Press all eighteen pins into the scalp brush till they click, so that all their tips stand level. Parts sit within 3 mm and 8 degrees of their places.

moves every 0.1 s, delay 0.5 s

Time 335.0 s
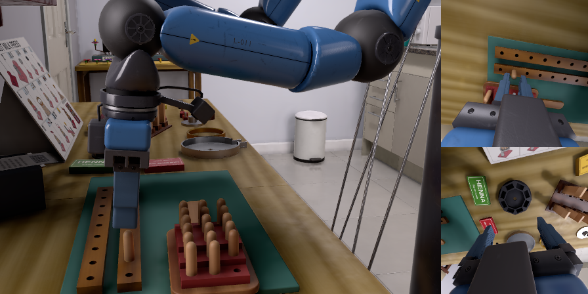C515 R444543527500600500481500598094e520507535 L471563387491600499485500599022e550511418

L500501500
hold
L501500500500500500478
hold
hold
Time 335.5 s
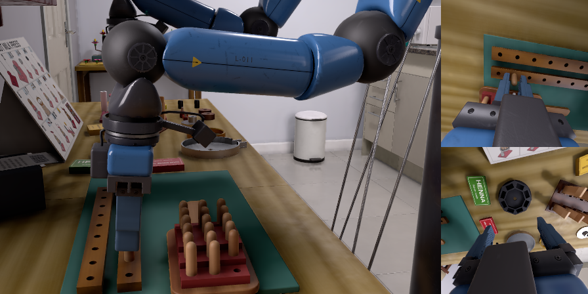C515 R444543527500600500481500598094e520507535 L471571387491600499485500599022e550511418

L500499500
hold
hold
L500493500
L501482500
L509472498
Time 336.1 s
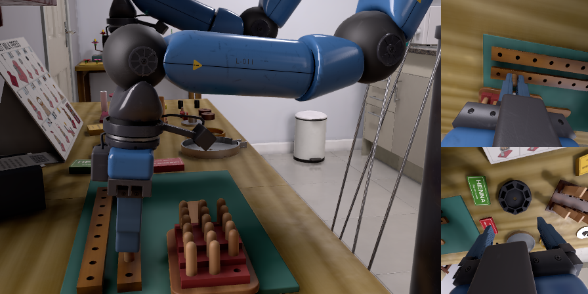C515 R444543527500600500481500598094e520507535 L471571387491600499485500599011e550511418

L522467494
L534471490
L543479487
L548488486
L549495486
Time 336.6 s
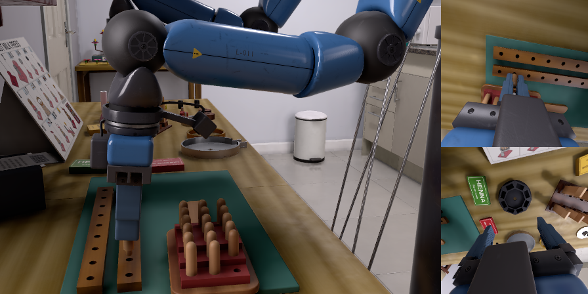C515 R444543527500600500481500598094e520507535 L472564387491600499485500599011e552512418

L543501488
L532506491
L519507494
L508504497
hold
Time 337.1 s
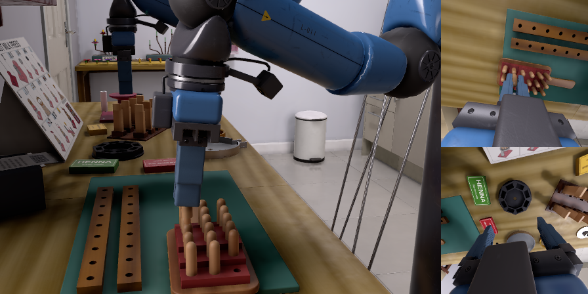C515 R444542527500600500481500598094e520507535 L498554379490600499484500599011e567518420

hold
hold
L500513500
L500525499
L500525499
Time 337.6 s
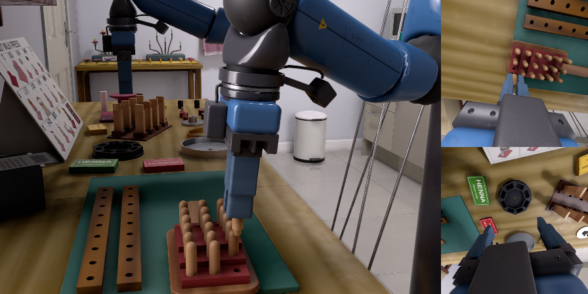C515 R444543527500600500481500598094e520507535 L505556377491600499485500599011e573520422

L500519499
L500514500
L501510500
L501511500
L501517500
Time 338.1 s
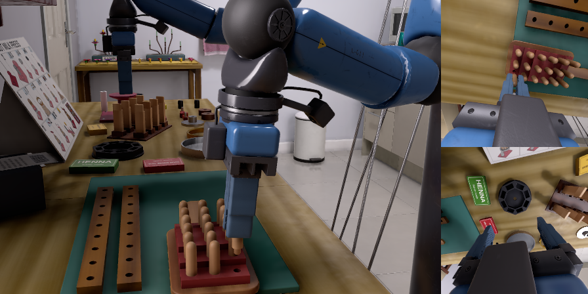C515 R444543527500600500481500598094e520507535 L505565377491600499485500599011e574520423

L500513500
L500508500
L500503500
L500498499
L500496499
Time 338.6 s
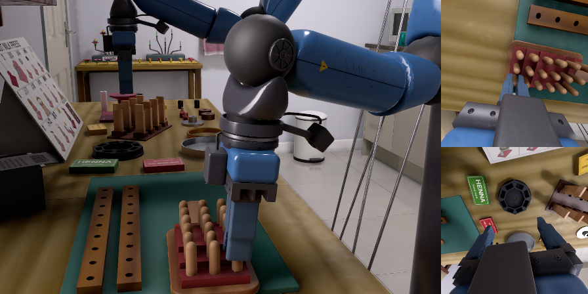C515 R444542527500600500481500598094e520507535 L505570377490600498485500599011e575520423

hold
hold
hold
hold
L500499500
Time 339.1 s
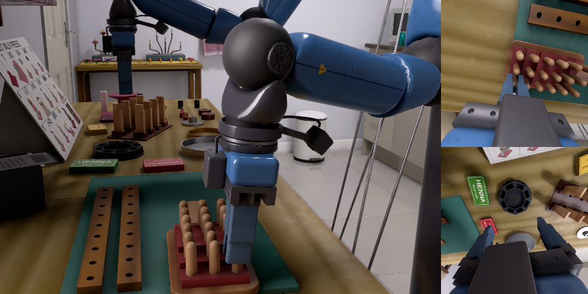C515 R444543527500600500481500598094e520508535 L505569377491600499485499599011e575520423

hold
L500501500
L500503501500500500510
L500502501500500500505
hold
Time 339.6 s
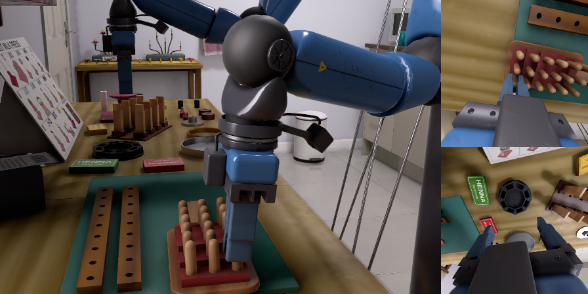C515 R444543527500600500481500598094e520507535 L505569377491600499485500599011e575520423

hold
hold
hold
L501498500
L501487500
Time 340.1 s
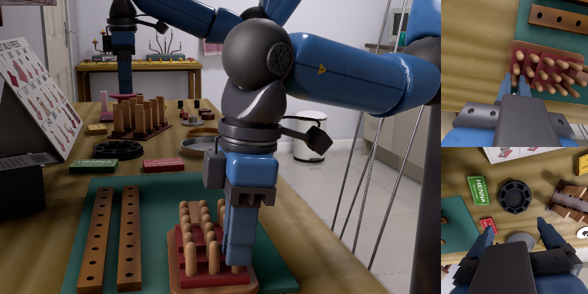C515 R444542527500600500481500598094e520507535 L505570377491600498484500599020e575520423

L500475500500500500540
L501465500500500500540
L502458500500500500540
L503456500499500504540
L504459501499500509540
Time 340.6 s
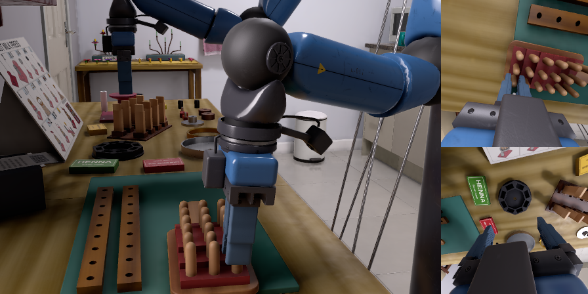C515 R444543527500600500481500598094e520507535 L505568377491600499485500599016e575520423

L505467501499500510540
L505477501499500509538
L503488500
hold
L499500500500500500500
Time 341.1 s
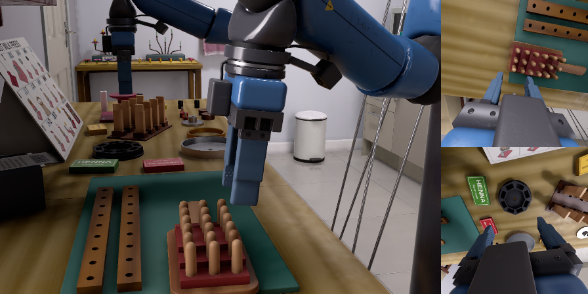C515 R444543527500600500481500598094e520507535 L506546377484599497485500599056e574520422

hold
hold
hold
hold
hold
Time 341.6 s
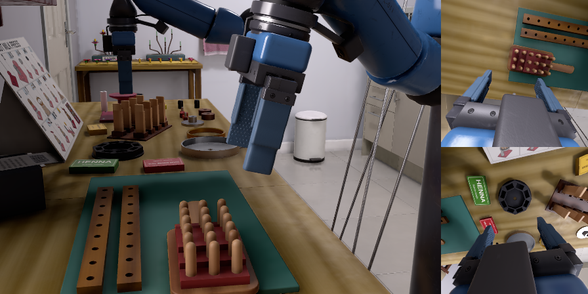C515 R444543527500600500481500598094e520507535 L507539377476597496485500599094e576520423

hold
hold
hold
hold
hold
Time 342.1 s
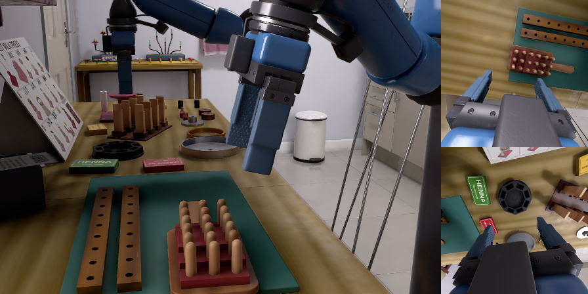C515 R444543527500600500481500598094e520507535 L507539377476597496484500599094e576520423

hold
L500500500
hold
hold
hold
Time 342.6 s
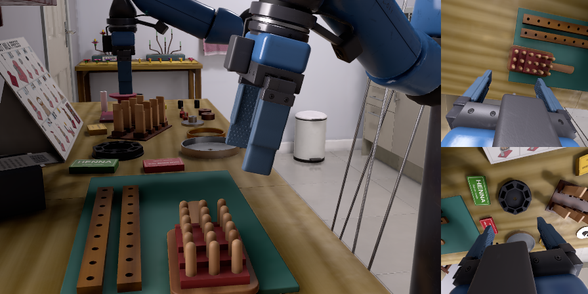C515 R444543527500600500481500598094e520507535 L507539377476597496484500599094e576520423

hold
hold
hold
hold
hold
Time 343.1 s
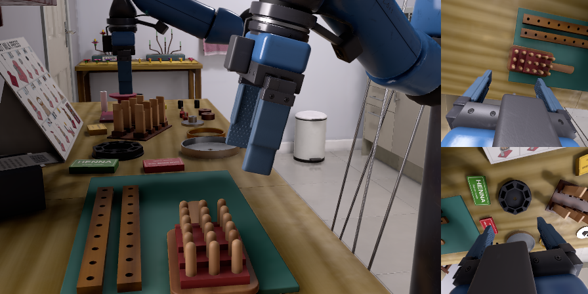C515 R444543527500600500481500598094e520507535 L507539377476597496484500599094e576520423

done
